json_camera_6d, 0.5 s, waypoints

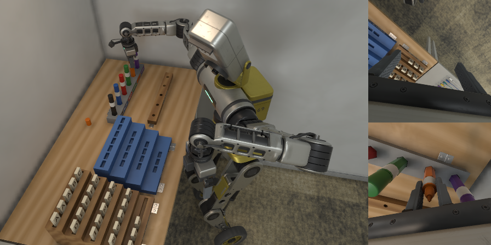R -286 -319 1690, 1 67 74, -34 -69 63, 25. L 44 165 925, 0 67 74, 34 70 -63, 110. Base. Camera 1159, 0 -67 -74
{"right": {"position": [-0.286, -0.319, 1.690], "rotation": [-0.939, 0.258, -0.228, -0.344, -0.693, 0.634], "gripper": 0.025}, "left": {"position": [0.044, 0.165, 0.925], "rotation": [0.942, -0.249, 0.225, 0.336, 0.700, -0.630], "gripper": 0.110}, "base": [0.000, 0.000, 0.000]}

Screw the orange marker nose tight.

{"right": {"position": [-0.286, -0.318, 1.689], "rotation": [-0.666, -0.553, 0.501, 0.746, -0.497, 0.443], "gripper": 0.017}, "left": {"position": [0.044, 0.165, 0.925], "rotation": [0.942, -0.249, 0.225, 0.336, 0.700, -0.630], "gripper": 0.110}, "base": [0.000, 0.000, 0.000]}
